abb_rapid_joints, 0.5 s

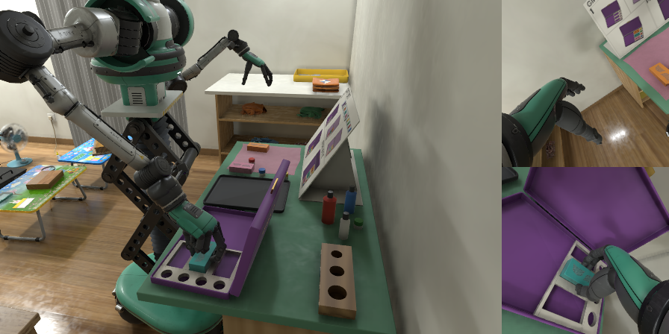R joints 76 107 -130 114 -6 -23 93, 245 -499 833, -2 -8 -100, 97 -23 0, 35, tips 15 22 124, 23 71 125, 7 72 125, -10 43 55, -22 42 51. L joints -15 25 42 129 52 -93 -20, 329 420 1024, 0 1 -100, -98 18 1, 96, tips 15 12 123, 21 -106 124, 4 -106 125, -13 -107 122, -28 -104 102. Torso joints 368. Base. Camera 399 -1101 1358, -6 89 -45, 100 6 -2
T_ROB_R: MoveAbsJ [75.5,107.3,-130.1,114.4,-6.2,-22.7,93.1], vmax, fine, tool0;
T_ROB_R: g_MoveTo 35.0;
T_ROB_R: Set_thumb [14.9,21.6,124.0];
T_ROB_R: Set_index [23.3,71.5,125.2];
T_ROB_R: Set_middle [6.7,71.7,125.1];
T_ROB_R: Set_ring [-10.0,43.2,55.5];
T_ROB_R: Set_little [-21.8,41.6,50.8];
T_ROB_L: MoveAbsJ [-14.6,25.4,42.2,129.0,52.2,-92.9,-20.0], vmax, fine, tool0;
T_ROB_L: g_MoveTo 96.0;
T_ROB_L: Set_thumb [15.1,12.0,123.1];
T_ROB_L: Set_index [21.1,-105.7,124.2];
T_ROB_L: Set_middle [4.0,-106.2,125.3];
T_ROB_L: Set_ring [-12.5,-106.9,121.5];
T_ROB_L: Set_little [-28.1,-104.4,102.2];
Set_torso [368.2];
Set_base [0.0,0.0,0.0];

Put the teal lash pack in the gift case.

T_ROB_R: MoveAbsJ [71.4,105.7,-127.3,113.8,-9.5,-22.8,97.9], vmax, fine, tool0;
T_ROB_R: g_MoveTo 20.0;
T_ROB_R: Set_thumb [16.1,38.0,120.5];
T_ROB_R: Set_index [22.5,63.8,123.8];
T_ROB_R: Set_middle [6.4,63.3,122.7];
T_ROB_R: Set_ring [-10.1,43.5,55.3];
T_ROB_R: Set_little [-21.4,41.6,50.8];
T_ROB_L: MoveAbsJ [-14.4,25.5,42.2,129.2,52.2,-93.1,-19.7], vmax, fine, tool0;
Set_torso [367.0];
